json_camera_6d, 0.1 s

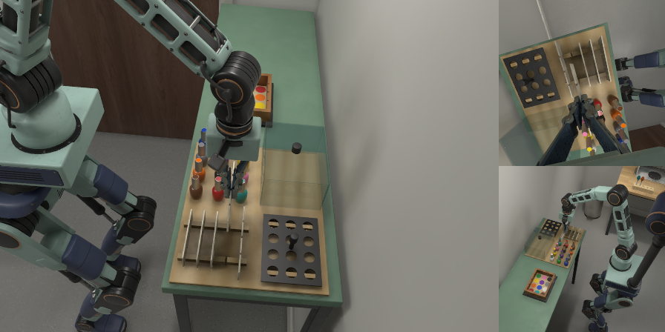R -38 48 825, -6 66 75, -100 -8 -1, 2. Camera 779, 7 -65 -76
{"arm": {"position": [-0.038, 0.048, 0.825], "rotation": [-0.055, 0.751, -0.658, -0.997, -0.083, -0.010], "gripper": 0.002}}

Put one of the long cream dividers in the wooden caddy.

{"arm": {"position": [-0.035, 0.004, 0.858], "rotation": [-0.055, 0.754, -0.654, -0.996, -0.084, -0.012], "gripper": 0.000}}
